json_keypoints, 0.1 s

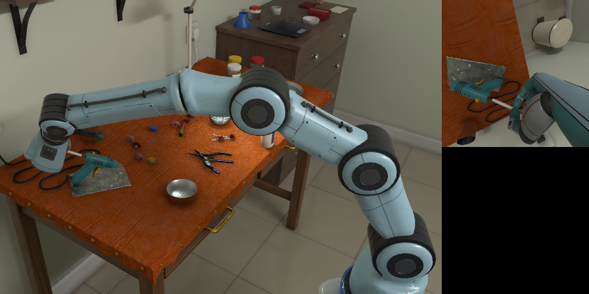R 708 754 124, 93 1 -38, -34 45 -83, 0, tips 21 44 128, 22 63 130, 8 52 79, -12 50 70, -26 48 64. Camera -360 583 803, 81 -21 -54, -22 -97 4
{"arm": {"points": [596.5, 752.9, 169.1, 711.1, 749.1, 132.4, 704.3, 758.1, 115.8], "thumb": [21.0, 44.1, 127.9], "index": [22.3, 62.9, 130.0], "middle": [8.1, 52.2, 79.4], "ring": [-12.0, 49.6, 70.5], "little": [-25.8, 48.3, 63.9]}}

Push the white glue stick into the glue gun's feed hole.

{"arm": {"points": [597.3, 752.5, 166.2, 712.1, 749.5, 130.2, 705.4, 758.4, 113.6], "thumb": [21.0, 46.7, 126.8], "index": [22.6, 60.2, 128.1], "middle": [7.1, 52.2, 80.4], "ring": [-12.0, 49.8, 71.2], "little": [-25.0, 48.4, 64.8]}}
